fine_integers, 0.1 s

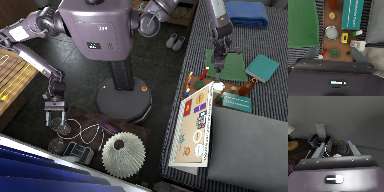R 423 -275 181, 92 7 -39, 7 -100 0, 72. L 66 654 253, 7 28 -96, 97 -26 0, 110. Base. Camera 697 243 973, -51 -4 -86, -5 100 -1
42308,-27499,18105,-25793,-918,-17136,7232,6625,65441,25317,-23333,-17888,-3459,11000,0,0,0

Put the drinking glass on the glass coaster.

41455,-30906,17850,-25995,-266,-17413,6955,6617,65445,25311,-23328,-17885,-3456,11000,1,3,1
